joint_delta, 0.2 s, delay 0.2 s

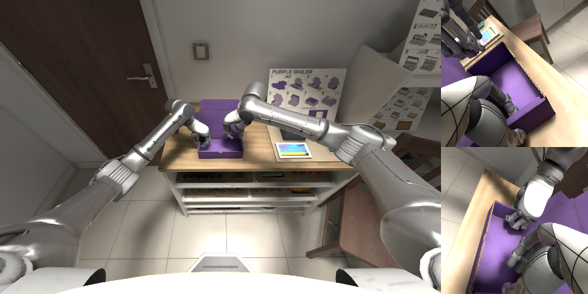R joints 58 37 -59 102 63 -74 1, 643 -70 940, -1 -27 -96, 39 89 -25, 24, tips 15 30 134, 24 71 135, 7 71 135, -11 72 131. L joints 43 22 -30 82 63 -87 -48, 663 105 855, 1 14 -99, -1 99 14, 4, tips 17 -40 133, 24 -59 133, 7 -60 133, -12 -60 130. Torso joints 777. Base. Head 0 50. Camera 131 0 1472, 64 0 -77, 0 -100 0

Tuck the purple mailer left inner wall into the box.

R472465488566329461736501t500500500i500501500m500501500r500500500 L497497498491499506494496t502475489i499510496m500503499r500502500 B500500500 E501500
